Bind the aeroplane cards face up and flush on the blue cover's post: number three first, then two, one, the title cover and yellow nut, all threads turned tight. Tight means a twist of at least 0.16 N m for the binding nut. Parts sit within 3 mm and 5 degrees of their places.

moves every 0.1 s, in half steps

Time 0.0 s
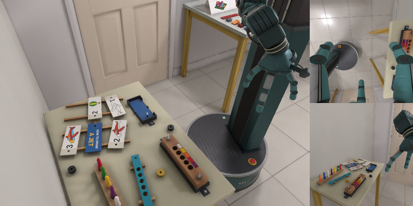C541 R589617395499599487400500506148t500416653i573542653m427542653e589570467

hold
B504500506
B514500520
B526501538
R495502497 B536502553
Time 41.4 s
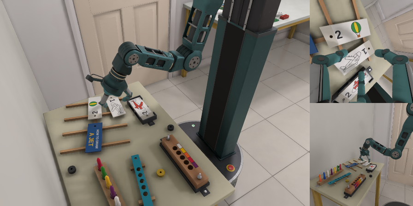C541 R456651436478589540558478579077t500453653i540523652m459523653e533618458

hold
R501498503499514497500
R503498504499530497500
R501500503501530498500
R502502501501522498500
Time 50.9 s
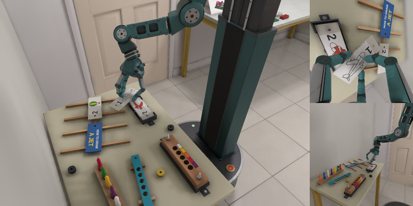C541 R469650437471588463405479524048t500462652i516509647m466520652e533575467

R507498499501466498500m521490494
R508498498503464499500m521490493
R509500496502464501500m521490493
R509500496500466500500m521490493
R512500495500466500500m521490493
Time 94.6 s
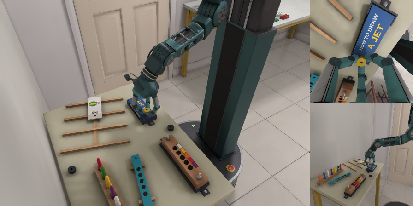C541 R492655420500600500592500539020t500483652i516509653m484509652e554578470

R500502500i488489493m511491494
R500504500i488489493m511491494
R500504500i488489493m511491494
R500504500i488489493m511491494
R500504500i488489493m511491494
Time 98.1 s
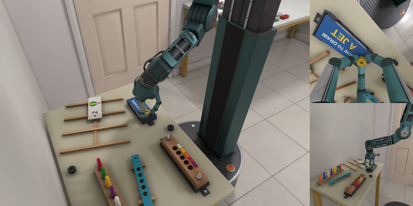C541 R492657420500600499560499420020t500483652i516509652m484509652e542576456

R498504499501610498500i488489493m510492495
R496504498500610500500i488489493m510492495
R496504498500610500500i488489493m510492495
R496504498501610498500i488489493m510492495
R496504498501610498500i488489493m510492495
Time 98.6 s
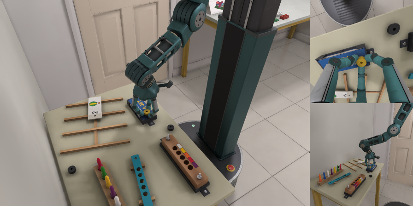C541 R492658420499600500463499407020t500483652i516509652m484509652e529571445

R496504498501610498500i488489493m510492495
R496504498498610499500i488489493m510492495
R498504499498610499500i489489493m510492495
R498504499500610500500i489489493m510492495
R496504500500610500500i489489493m510492495
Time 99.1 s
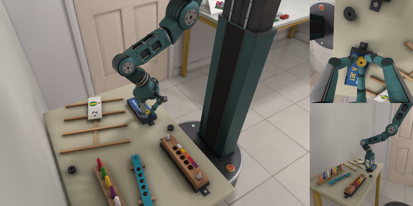C541 R492658420500600500401500484020t500483652i516509652m484509652e523570448

R497504501498610499500i489489494m510492495
R497504501497612501500i489489494m510492495
R498504499499610502500i489489494m510492495
R498504499500610500500i489489493m510492495
R497504501498610499500i489489493m510492494
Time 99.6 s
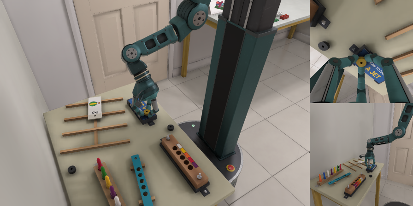C541 R491658420500600501436500577020t500483652i516509652m484509652e534575459

R498504499499610502500i489489493m510492494
R500504500499610502500i489489494m510492495
R500504500499610502500i489489494m510491495
R500504500500608500500i489489493m510491494
R500506500500598500500i489489493m510491494
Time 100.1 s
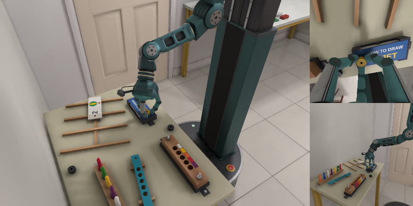C541 R491658420501600501532499595020t500483652i516509652m484509652e549578466

R500506500499582502500t500511495i490490494m509492495
R500504500499566502500t500505498i495495498m504496498
R501504498499548502500t500499500i500500501m500500501
R499502497499518502500t500499500i501500500m499501500
R500500500500484500500t500498500i501501500m499501500
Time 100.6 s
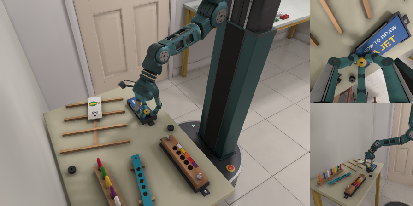C541 R491657420500600500566500575023t500481653i517510653m482510652e554578469

R500500500501456498500t500498500i501501499m498501500
R500500500500434500500t500496500i503502500m497502500
R498498499500416500500t500494500i504503500m495503500
R498496499500404500500m497502500
R498496499500394500500
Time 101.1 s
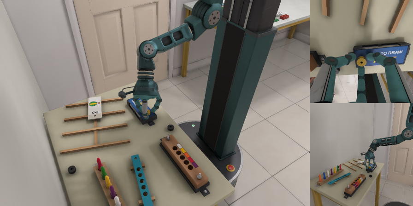C541 R492657420500600500499500600034t500475653i522512653m478513652e548577466

R497498501500392500500
R497500501500392500500
R498500499500392500500
R500500500500392500500
R500500500501392498500
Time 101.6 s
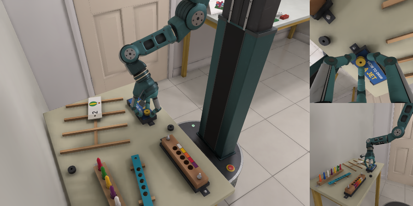C541 R491657420499600499414500550035t500474653i522513653m478513652e532575458

R500500500501394498500
R500500500502392501500
R500500500502392501500
R501500498501394498500
R501500498501394498500
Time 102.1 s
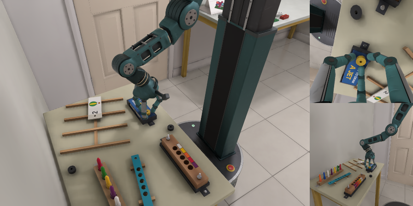C541 R491657420500600500412500453035t500474653i522513653m478513652e524570448

R498500499500392500500
R500498500500392500500
R501498498500394500500
R502500501502394501500
R502502501501394503500
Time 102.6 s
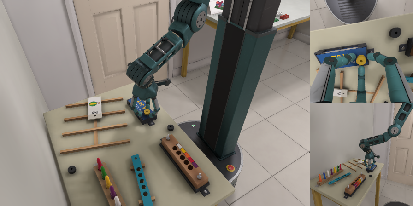C541 R491657420500600500495500400035t500474653i522513653m478513652e530572446

R502502501500392500500
R500500500500392500500
R500500500500392500500
R502500501500392500500
R502500501499394502500
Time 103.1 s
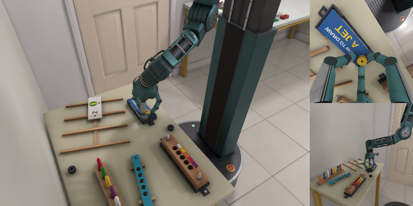C541 R491657420501600500583500444035t500474653i522513653m478513652e543576457

R502500501499394502500
R501500503500398500500
R501502503500406500500
R500502500497424501500t500505500i495497500m504498501
R498502499497446501500
